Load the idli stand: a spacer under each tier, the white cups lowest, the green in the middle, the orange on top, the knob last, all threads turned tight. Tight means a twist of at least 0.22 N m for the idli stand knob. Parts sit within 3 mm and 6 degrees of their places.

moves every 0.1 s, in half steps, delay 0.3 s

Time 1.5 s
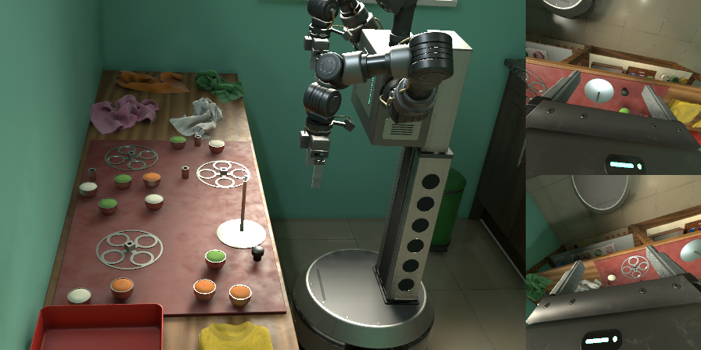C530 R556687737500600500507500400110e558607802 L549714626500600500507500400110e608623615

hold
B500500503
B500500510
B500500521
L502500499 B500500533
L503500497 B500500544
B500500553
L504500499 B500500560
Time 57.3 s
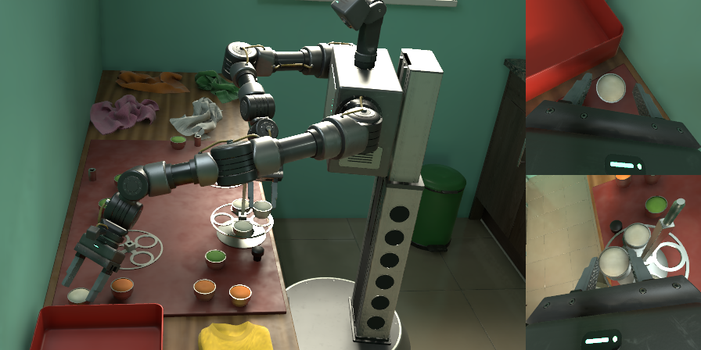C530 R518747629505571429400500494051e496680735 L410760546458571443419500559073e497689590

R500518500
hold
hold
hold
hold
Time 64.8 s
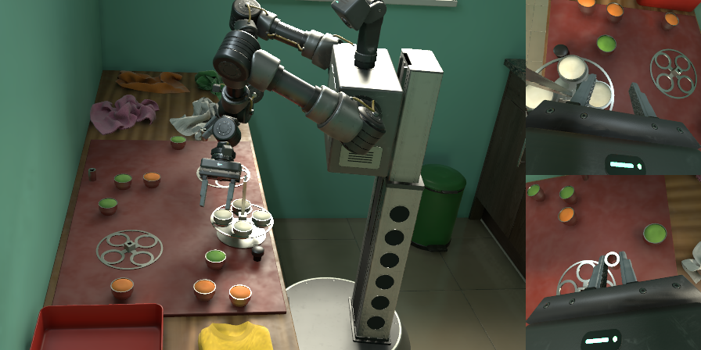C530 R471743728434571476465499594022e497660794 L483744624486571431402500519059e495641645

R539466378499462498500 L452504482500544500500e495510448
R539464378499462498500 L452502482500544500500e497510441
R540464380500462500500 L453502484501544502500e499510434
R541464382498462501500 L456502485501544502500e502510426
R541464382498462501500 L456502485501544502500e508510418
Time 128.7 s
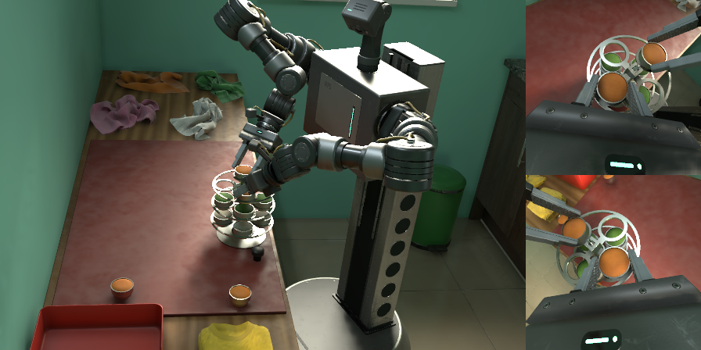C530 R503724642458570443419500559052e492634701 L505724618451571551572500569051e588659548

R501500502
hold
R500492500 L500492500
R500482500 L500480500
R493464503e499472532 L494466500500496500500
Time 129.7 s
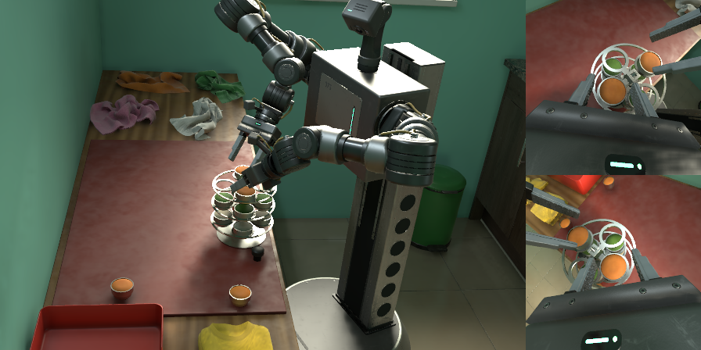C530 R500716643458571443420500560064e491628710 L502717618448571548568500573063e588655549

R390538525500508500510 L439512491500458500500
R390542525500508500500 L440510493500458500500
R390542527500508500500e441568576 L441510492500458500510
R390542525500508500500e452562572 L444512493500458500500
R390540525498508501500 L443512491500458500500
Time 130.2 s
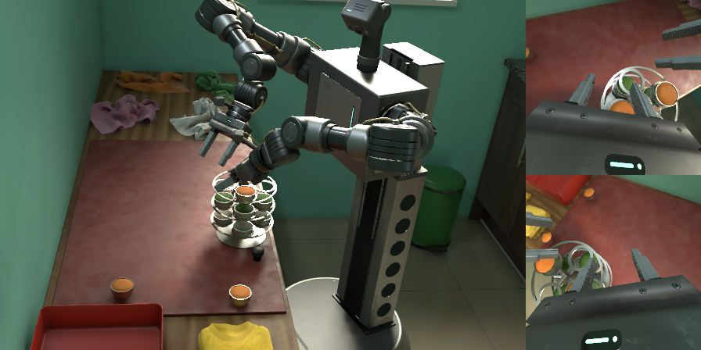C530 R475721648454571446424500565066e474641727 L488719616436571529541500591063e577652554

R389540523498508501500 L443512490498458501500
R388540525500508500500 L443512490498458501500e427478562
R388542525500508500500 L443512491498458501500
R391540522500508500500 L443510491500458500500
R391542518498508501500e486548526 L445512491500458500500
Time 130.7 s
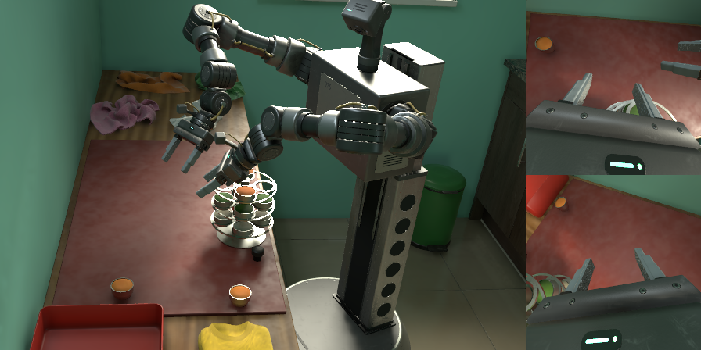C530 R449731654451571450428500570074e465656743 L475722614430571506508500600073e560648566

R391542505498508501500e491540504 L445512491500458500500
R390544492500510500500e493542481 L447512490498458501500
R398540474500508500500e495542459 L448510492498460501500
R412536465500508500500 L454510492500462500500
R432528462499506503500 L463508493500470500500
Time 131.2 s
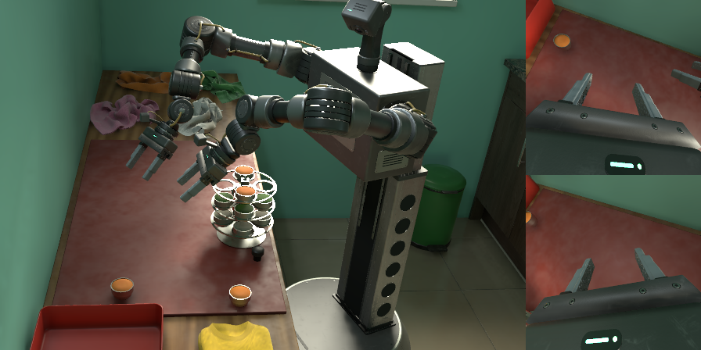C530 R422742657448571453433500575074e461667747 L461725612432571481473500596073e544646583

R455518466 L474504495500478500500
R478508476 L486500497498488501500
R493502488500502500500
hold
hold
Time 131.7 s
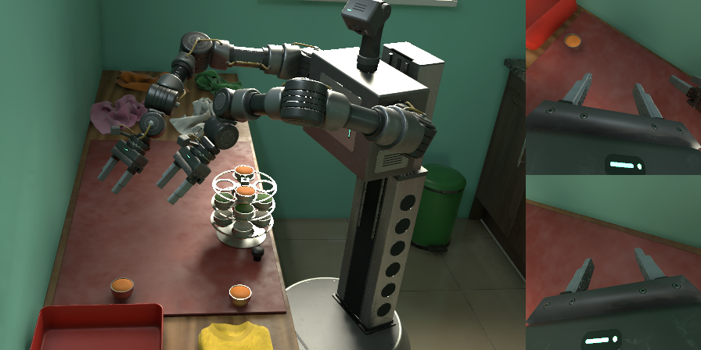C530 R406748651445571455437500577074e461674738 L453726610438571467453500588073e535649595

hold
hold
hold
R502498499 B500500504
B500500515
B500500532
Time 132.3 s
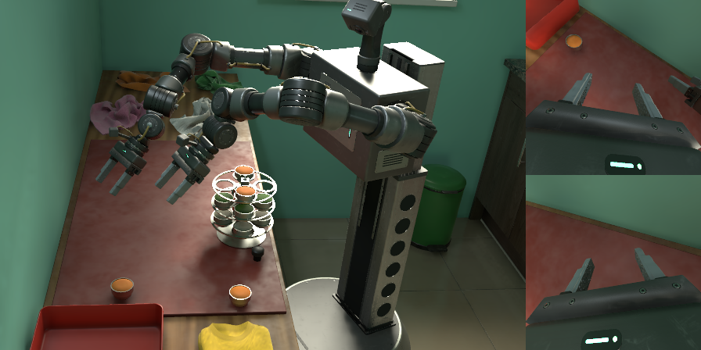C530 R406749650445571456437500578074e462675736 L452726610438571466452501588073e534649596

R502498495 L503500497 B500500548
R503498492 L504500494 B500500561
L504500494503498501500 B500500569
R501500497 L503500497 B500500573
B500500573
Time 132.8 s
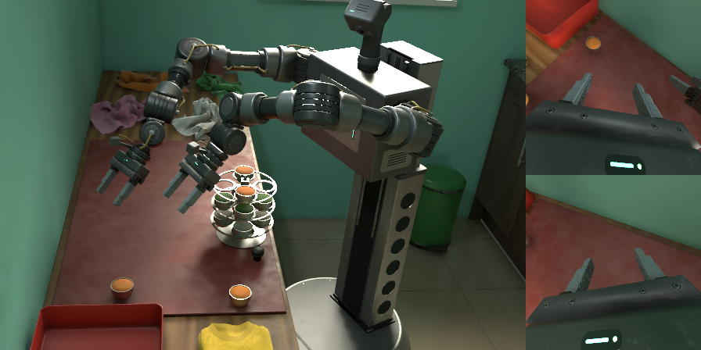C530 R414748626451571449428500569074e459675718 L465726593443571458442501581073e548649589

B500500570
B500500561
B500500548
B500500534
R498498505 L498498505 B500500518
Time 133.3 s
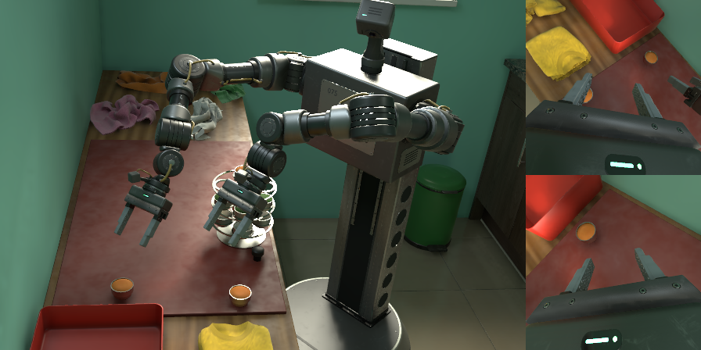C530 R439749582465571439413500549074e459675682 L497726562455571446423499563073e578649579

R496500506 L495498504
L495500504499502498500
R497500503
hold
hold
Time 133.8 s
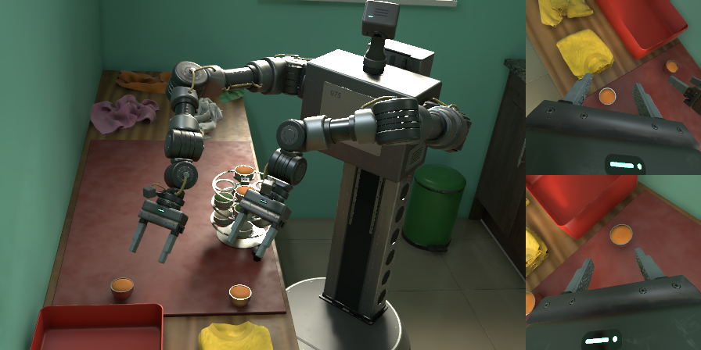C530 R446748573469571437410500544074e460675674 L505726557458571443419500559073e585649578

hold
hold
R493502494 L500510500
R485506484 L500526500
R472512466 L500554500
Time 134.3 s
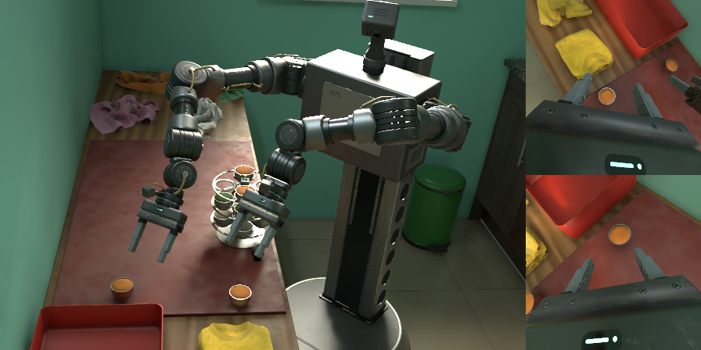C530 R446748573469571437410500544074e460675674 L505726557458571443419500559073e585649578

R459518449 L498576501
R451522439 L498600501
R452522441 L498610501
R463516454 L498608501e478570498
R476508471 L500594500499500503500
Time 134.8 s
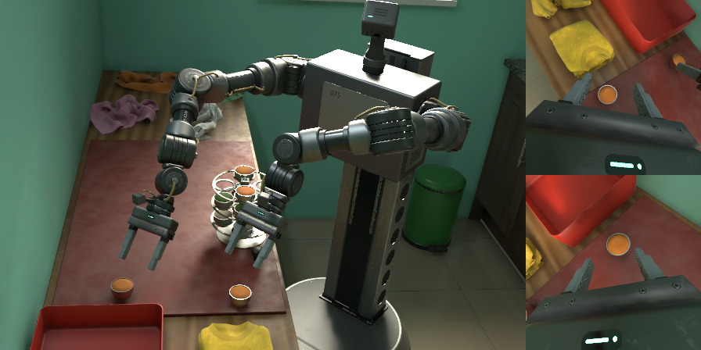C530 R439752564469571437410500544074e466681666 L505740557459571443419500559073e582658577

R489502487 L501566502
L501542504
L501520502
hold
hold
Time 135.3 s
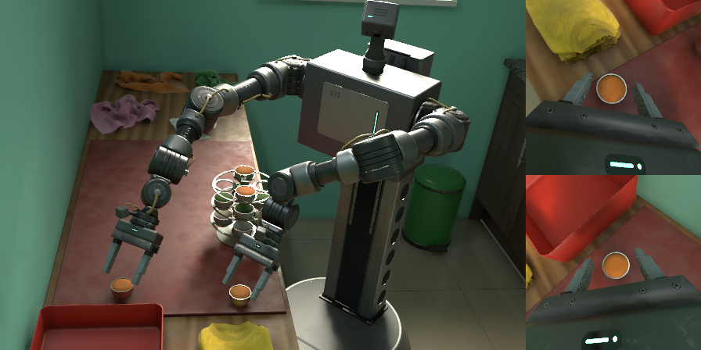C530 R433754557469571437410500544074e473686659 L505760557458570443419500559073e579671576

L500498500500500500470
hold
hold
hold
hold
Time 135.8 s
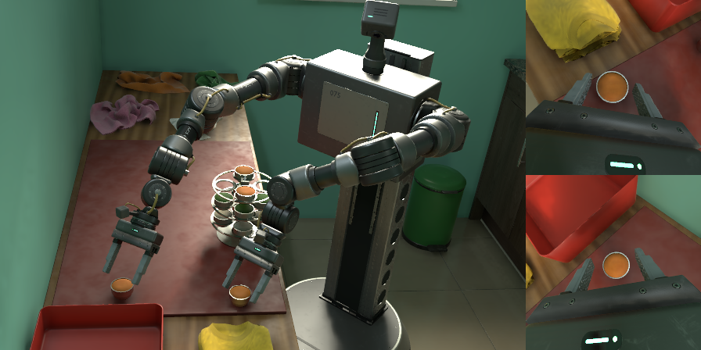C530 R433754557469571437410500544074e473687659 L505761557458570443419500559059e578673576

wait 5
L500498500
L500486500
L501470502500504500500
L504440511500508500500
L510416522500512500500
L521404543500516500500
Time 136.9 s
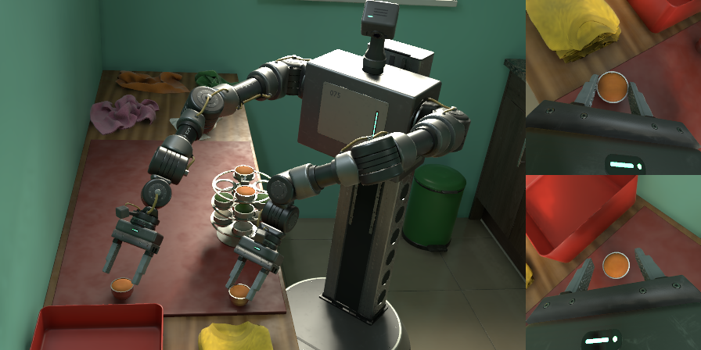C530 R433754557469571437410500544074e473687659 L505760557458570443419500559051e578673576

L531410565500518500500e531416503
L541424585500518500500
L545436596499516498500
L549446601501516497500
L550450605501518497500e501434536
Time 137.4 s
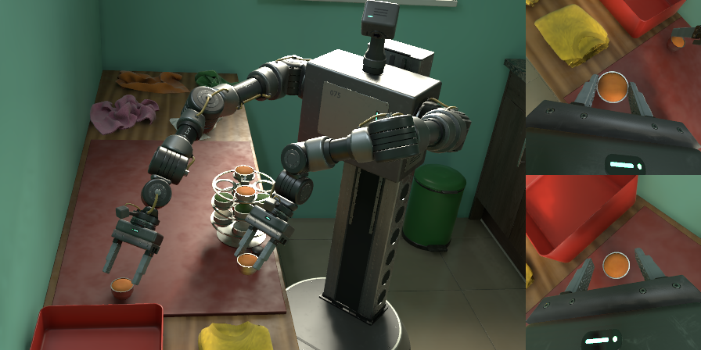C530 R433754557469571437410500544074e473686659 L510739569450570449428500570051e586654576

L552452604500516500500e495432544
L550452605500516500500e490430557
L550452605500516500500e488428564
L549452608499516498500e488412588
L545452609499516498500e491404606
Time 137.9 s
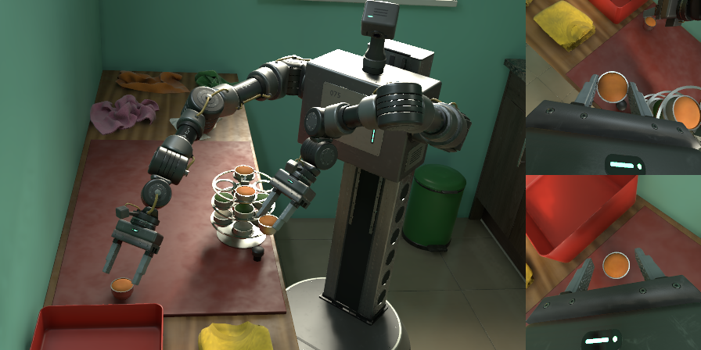C530 R434754557469571437410500544074e473687659 L522726593444570456438500579051e586638584

L534454611501516497500e496412613
L508460612502516499500
L478470607502516499500
L447484580500516500500
L429494550500516500500e473526497
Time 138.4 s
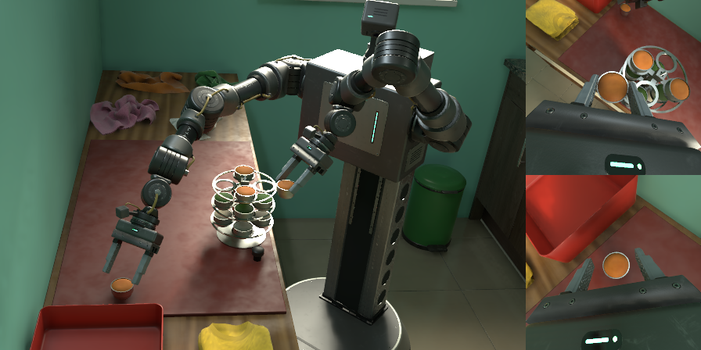C530 R433754557469571437410500544074e473687659 L531716616439571463449500586051e585621603

L435500520500512500500e477536472
L453504505503508501500e485530471
L476502498501504502500e492516486
hold
hold
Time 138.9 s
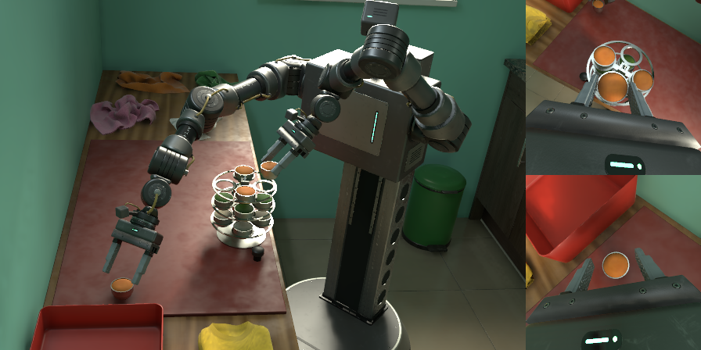C530 R433754557469571437410500544074e473686659 L518713630436571471459500591051e579622610

hold
hold
R500514500 L500512500
R500528500 L500524500
R501540502 L500534500
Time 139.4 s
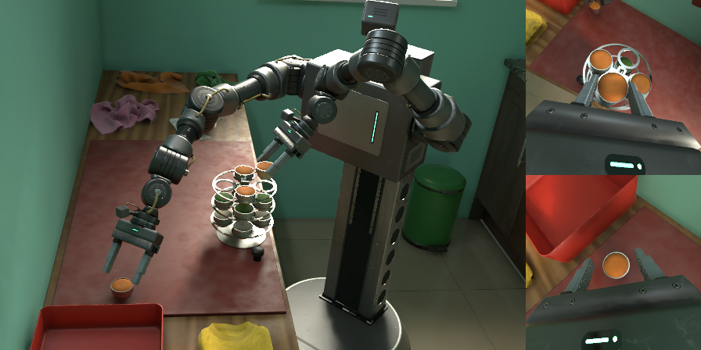C530 R433754557469571437410500544074e473687659 L517713630435570471460500592051e579623609

R500538500498500501470 L499536498
R500524500 L500532500
L503526501
L503522501
L503518501
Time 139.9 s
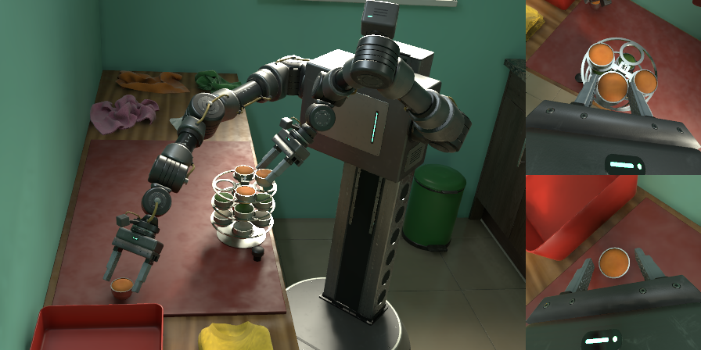C530 R433761557469571437410500544071e474691658 L517720630435571471460500592051e575626609

L500512500
hold
hold
hold
hold
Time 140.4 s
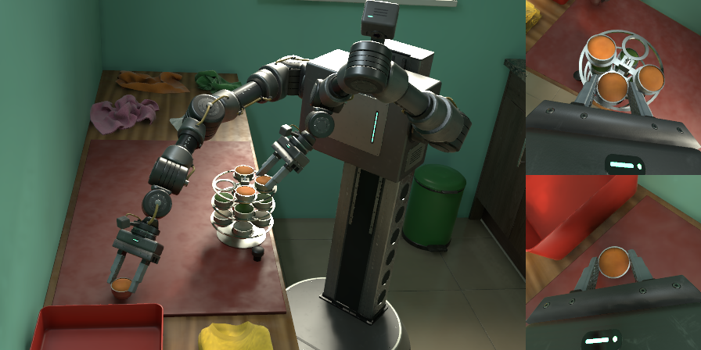C530 R433761557469571436410500544052e474692658 L517724630435571471460500592051e571630610

hold
R501486502500496500500 L500500500500500500516
R503470503500492500500
R509444512500482500500
R522428524499472498500 L503496501
R535418549499464498500 L503488501
R550426571500460500500 L508474503
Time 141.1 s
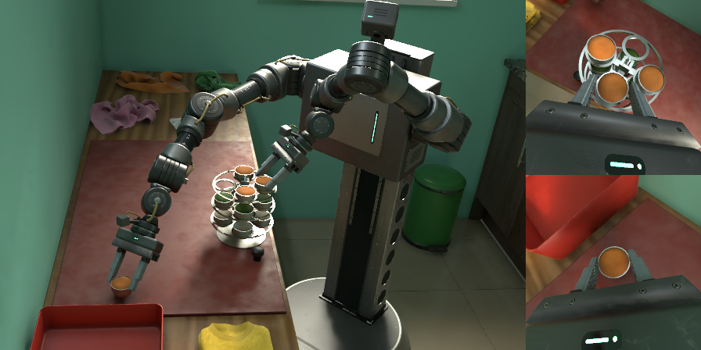C530 R434758558471570435409500541052e471688661 L517724630435571471460500592068e571630610

R561436588502458499500e433426606 L523454510
R566442595502458499500e444434607 L539440517500504500500
R569446598502460499500e454442605 L539436519500512500500
R569446598499460498500e462452602 L530442518500520500500
R566450597499460498500 L520442514500530500500
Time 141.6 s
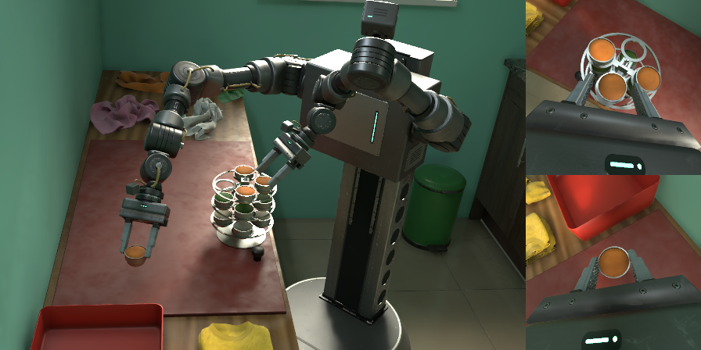C530 R444741572491571430401500512052e455670683 L519718631435571472460500592067e577624611

R565450597502460499500 L517442511500536500487
R566450597502460499500 L515452501500538500500
R569448598502460499500 L515470488500536500500e573532398
R567448599502460499500 L510502469502530499500e559556396
R565450599502460499500 L505530451502524499500
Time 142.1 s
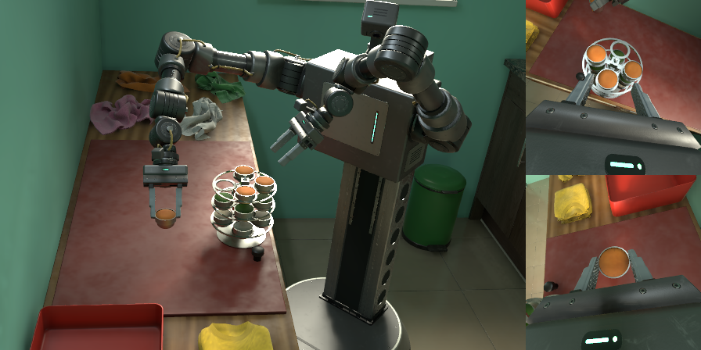C530 R460728595514571430402500480052e448660706 L526704635431571486480500598058e593619597

R568452596502460499500 L499558436500516500500
R573456592499458498500e502478568 L500576425500514500500
R584466575500460500500 L497584420500516500500
R587482555502464499500 L499584419500520500500
R575494529502472499500 L500580425500530500500
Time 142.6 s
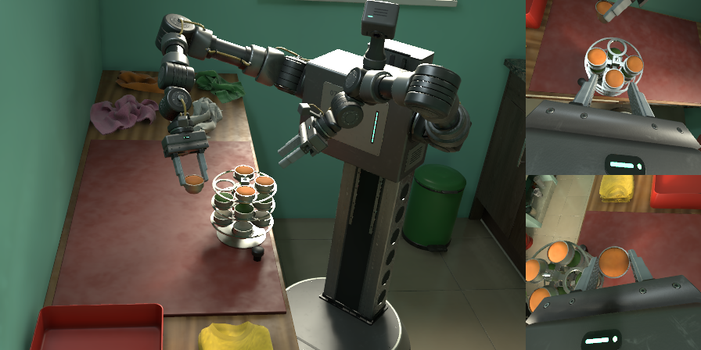C530 R474717616533571437412500453052e447656722 L527707627429571500500500600054e603633577

R550502513502482499500 L501574434500536500500
R526504505 L500564444501542502500e575596465
R510502503500496500500 L500554455499542503500e558572478
L500548461499544503500e540554487
L501546463498542501500
